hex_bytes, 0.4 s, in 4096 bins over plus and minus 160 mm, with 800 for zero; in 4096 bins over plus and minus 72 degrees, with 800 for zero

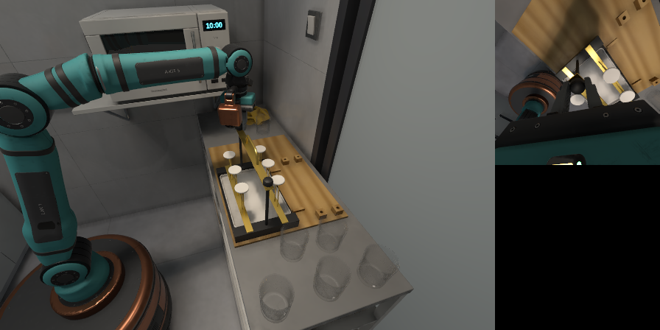R -41 409 736, 0 100 0, 98 0 -22, 27. Base. Camera 1420, -2 63 78, 100 3 0

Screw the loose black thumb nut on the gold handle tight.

8077F98018007FF9E79E8800800800
